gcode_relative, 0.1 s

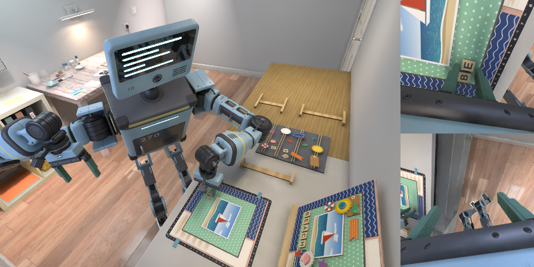R 302 -338 246, 21 13 -97, -48 -85 -22, 110. L 444 81 31, 0 -1 -100, -83 -56 0, 29. Base. Camera 958 -168 819, -71 32 -63, 46 89 -7

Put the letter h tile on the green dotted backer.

T2 G91 G1 X-1.5 Y9.6 Z13.3 A0.0 B0.0 C-1.8 S29.5
